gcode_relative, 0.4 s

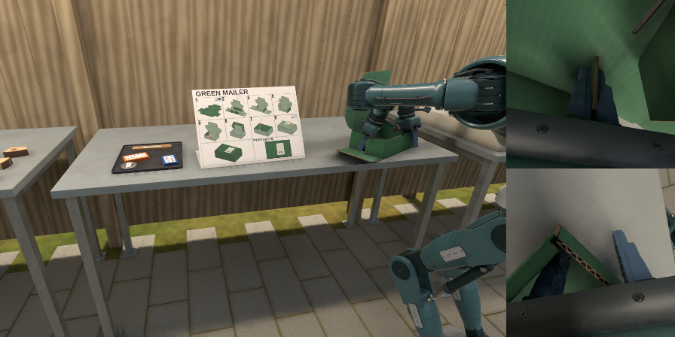R 418 -113 26, -30 -15 -94, -90 38 22, 48. L 501 100 19, 27 11 -96, -41 91 -1, 3. Base. Camera -340 1105 475, 79 -44 -42, -48 -88 1

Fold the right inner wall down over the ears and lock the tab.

T1 G91 G1 X0.2 Y-0.2 Z-7.4 A0.0 B0.0 C0.0 S47.7
T2 G91 G1 X0.0 Y0.0 Z0.0 A0.0 B0.0 C0.0 S0.0
